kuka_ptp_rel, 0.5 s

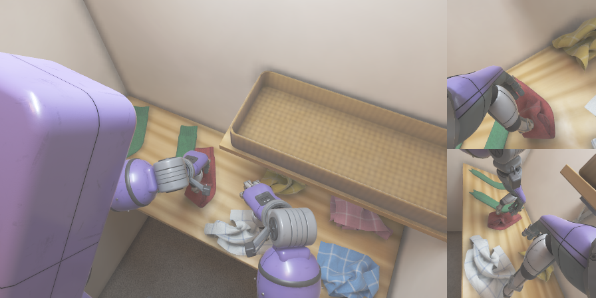R joints 23 20 -6 128 44 -97 -21, 380 -131 963, 0 0 -100, 65 76 0, 96, tips 15 -12 123, 21 106 124, 4 107 125, -13 107 122. L joints 42 23 -52 110 8 -92 63, 435 60 877, -9 -1 -100, -98 -15 9, 51, tips 15 -14 125, 21 -80 125, 4 -80 125, -13 -80 122. Torso joints 505. Base. Camera 132 -212 1748, 42 26 -87, 44 -90 -5

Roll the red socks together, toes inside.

L: PTP_REL {A1 -2.90, A2 1.44, A3 -4.80, A4 4.41, A5 -11.52, A6 0.80, A7 5.91}
L: GRIP(62.7)
L: SET_thumb({thumb_x 0.0, thumb_y 4.0, thumb_z 0.0})
L: SET_index({index_x 0.0, index_y -3.9, index_z 0.0})
L: SET_middle({middle_x 0.0, middle_y -4.6, middle_z 0.0})
L: SET_ring({ring_x 0.0, ring_y -4.1, ring_z 0.0})
